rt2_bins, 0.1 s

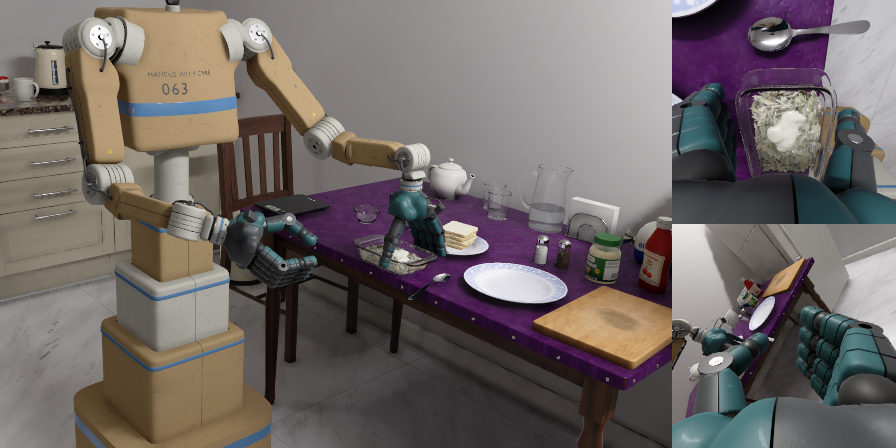R 655 -48 176, 57 78 -26, 46 -56 -69, 44, tips 0 -36 180, 43 33 183, 14 33 183, -14 33 183, -43 33 183. L 565 416 53, 6 0 -100, 1 -100 0, 156, tips 0 96 180, 43 -93 184, 14 -93 184, -14 -93 184, -43 -93 184. Camera 1826 -1061 765, -69 65 -32, 67 74 6

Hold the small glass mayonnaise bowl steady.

0 128 128 128 128 128 128 182 128 128 128 128 128 128 128 128 128 128 128 128 128 128 128 128 128 135 128 128 128 0 128 128 128 128 128 128 128 128 128 128 128 128 128 128 128
